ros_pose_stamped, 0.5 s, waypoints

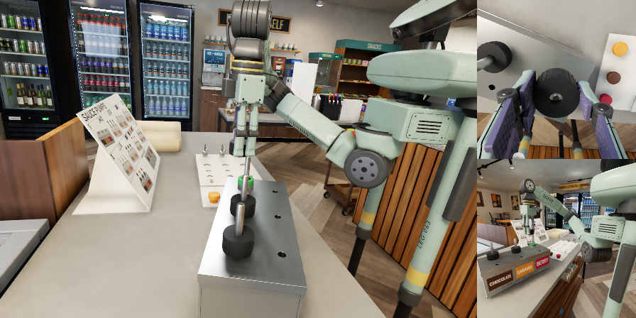R 593 132 234, 1 1 -100, 30 -95 0, 46. Base. Camera 607 688 397, -2 -94 -34, -100 -1 8
pose: {position: {x: 0.5932, y: 0.1319, z: 0.2341}, orientation: {x: -0.989, y: -0.150, z: -0.004, w: 0.003}}
gripper: {position: 0.0459}
base: {forward: 0.0000, left: 0.0000, turn_left: 0.000}

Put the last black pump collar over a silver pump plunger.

pose: {position: {x: 0.5734, y: 0.1257, z: 0.2114}, orientation: {x: -0.989, y: -0.150, z: -0.004, w: 0.003}}
gripper: {position: 0.0371}
base: {forward: -0.0001, left: 0.0000, turn_left: 0.000}
